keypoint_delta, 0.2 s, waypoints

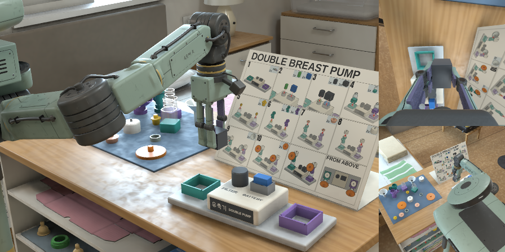R 29 499 1247, 0 100 0, 66 0 75, 35. Base. Camera 634, -2 35 93, 100 5 0

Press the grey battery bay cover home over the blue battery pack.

R531495456508500508493500492 B500500500
